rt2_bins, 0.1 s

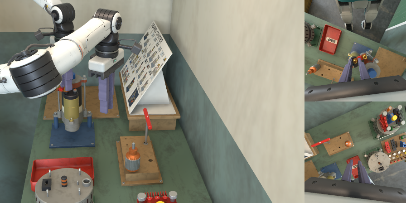R 411 -346 290, 0 0 -100, -82 -57 0, 19. L 405 -61 237, 0 0 -100, -9 100 0, 23. Base. Camera -68 -1226 846, 52 71 -47, 82 -56 7

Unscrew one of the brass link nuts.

0 128 128 128 128 128 128 217 128 128 127 128 128 128 255 128 128 128
